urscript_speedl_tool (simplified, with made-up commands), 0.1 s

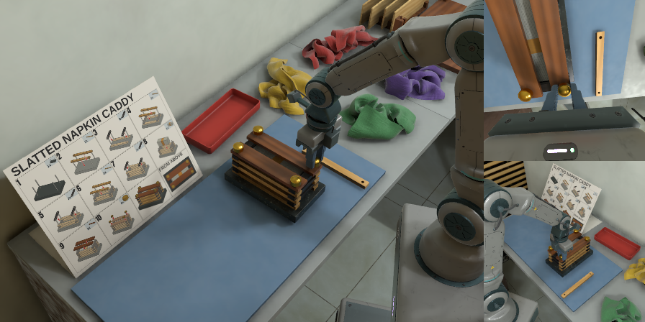R 175 951 894, -1 100 0, 69 0 73, 24. Base. Camera 1091, 0 73 68, 100 0 0

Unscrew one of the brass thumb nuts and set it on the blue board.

speedl(in_tool([0.002, -0.003, -0.001, 0.01, 0.04, -2.09]), a=5)
rq_move(255)
set_base([0.000, 0.000, 0.00])
